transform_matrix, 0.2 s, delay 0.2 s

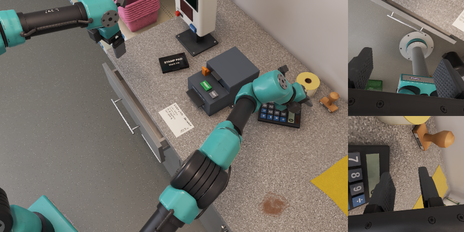R 942 -276 72, 53 -46 -71, 54 -46 70, 38. L 622 286 252, 0 0 -100, 0 -100 0, 94. Camera 254 -388 1001, 35 38 -86, 67 -74 -6
right matrix: 0.652 0.539 0.533 0.942 0.758 -0.464 -0.458 -0.276 0.000 0.703 -0.711 0.072; gripper: 0.038
left matrix: 1.000 -0.001 0.001 0.622 -0.001 -1.000 -0.002 0.286 0.001 0.002 -1.000 0.252; gripper: 0.094

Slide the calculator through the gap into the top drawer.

right matrix: 0.651 0.539 0.535 0.942 0.759 -0.463 -0.458 -0.276 0.001 0.704 -0.710 0.063
left matrix: 1.000 -0.001 0.001 0.622 -0.001 -1.000 -0.002 0.286 0.001 0.002 -1.000 0.251
